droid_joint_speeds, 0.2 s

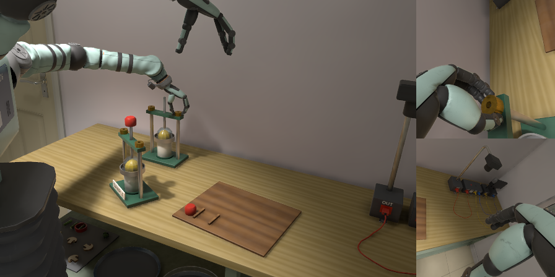R joints 128 56 -93 86 -108 91 -150, 509 -107 587, 0 0 -100, 100 0 0, 81, tips 13 -10 103, 18 89 104, 3 90 105. L joints 44 76 -50 60 116 -52 -9, 534 553 221, 0 0 -100, -99 14 0, 22, tips 12 -23 104, 20 -58 105, 5 -56 105. Torso joints 420. Base. Camera 368 -883 723, 18 90 -39, 98 -18 4

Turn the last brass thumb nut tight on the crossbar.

[0.00, -0.01, 0.00, -0.01, 0.00, 0.00, 0.00, 0.00, 0.000, 0.000, 0.000, 0.000, 0.000, 0.000, 0.000, 0.000, 0.000, -0.01, -0.14, 0.18, -0.27, 0.32, -0.29, -0.60, 0.92, 0.000, 0.000, 0.000, 0.000, 0.000, 0.000, 0.000, 0.000, 0.000, 0.000, 0.000, 0.000, 0.00]
